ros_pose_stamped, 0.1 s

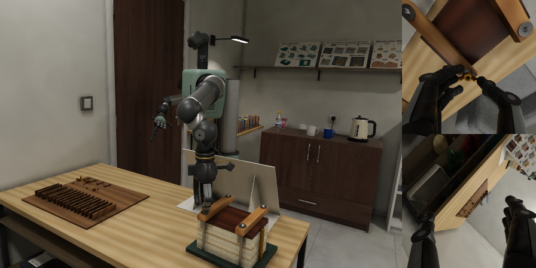R 279 -221 201, 34 76 -56, -31 65 69, 126, tips 0 -76 145, 23 74 147, 0 74 147, -23 74 147. L 311 817 191, -6 -3 -100, 17 99 -4, 34, tips 0 24 144, 23 -17 145, 0 -27 147, -23 -17 145. Base. Camera 610 1604 592, -33 -92 -21, -95 32 4
right_pose: {position: {x: 0.2791, y: -0.2209, z: 0.2012}, orientation: {x: -0.071, y: 0.880, z: 0.412, w: 0.226}}
right_gripper: {position: 0.1261}
right_thumb: {thumb_x: 0.0000, thumb_y: -0.0757, thumb_z: 0.1453}
right_index: {index_x: 0.0230, index_y: 0.0742, index_z: 0.1468}
right_middle: {middle_x: 0.0000, middle_y: 0.0739, middle_z: 0.1467}
right_ring: {ring_x: -0.0230, ring_y: 0.0739, ring_z: 0.1470}
left_pose: {position: {x: 0.3107, y: 0.8175, z: 0.1905}, orientation: {x: -0.083, y: -0.996, z: 0.020, w: 0.028}}
left_gripper: {position: 0.0335}
left_thumb: {thumb_x: 0.0000, thumb_y: 0.0238, thumb_z: 0.1444}
left_index: {index_x: 0.0230, index_y: -0.0172, index_z: 0.1450}
left_middle: {middle_x: 0.0000, middle_y: -0.0275, middle_z: 0.1469}
left_ring: {ring_x: -0.0230, ring_y: -0.0173, ring_z: 0.1449}
base: {forward: 0.0000, left: 0.0000, turn_left: 0.000}

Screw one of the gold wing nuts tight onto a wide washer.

right_pose: {position: {x: 0.2790, y: -0.2208, z: 0.2013}, orientation: {x: -0.071, y: 0.880, z: 0.412, w: 0.226}}
right_thumb: {thumb_x: 0.0000, thumb_y: -0.0756, thumb_z: 0.1453}
right_index: {index_x: 0.0230, index_y: 0.0737, index_z: 0.1463}
right_middle: {middle_x: 0.0000, middle_y: 0.0736, middle_z: 0.1468}
right_ring: {ring_x: -0.0230, ring_y: 0.0738, ring_z: 0.1470}
left_pose: {position: {x: 0.3100, y: 0.8166, z: 0.1901}, orientation: {x: -0.310, y: -0.950, z: 0.018, w: 0.031}}
left_gripper: {position: 0.0188}
left_thumb: {thumb_x: 0.0000, thumb_y: 0.0165, thumb_z: 0.1420}
left_index: {index_x: 0.0230, index_y: -0.0178, index_z: 0.1449}
left_middle: {middle_x: 0.0000, middle_y: -0.0135, middle_z: 0.1431}
left_ring: {ring_x: -0.0230, ring_y: -0.0179, ring_z: 0.1448}
base: {forward: 0.0000, left: 0.0001, turn_left: 0.000}
